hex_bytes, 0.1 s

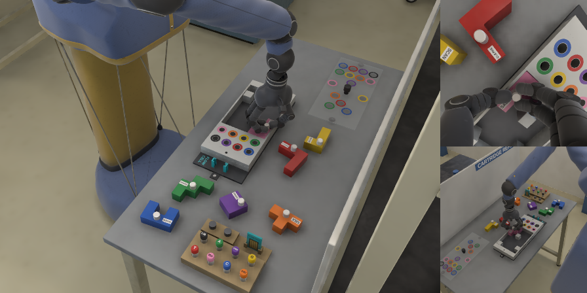R 157 1026 1020, -5 100 -2, -98 -5 -18, 4, tips 0 -14 157, 15 12 159, -15 12 159. Base. Camera 1916, 1 74 68, 100 -1 0

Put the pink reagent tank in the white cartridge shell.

800800800800800800F528007EB80780081C80280081C802800800800
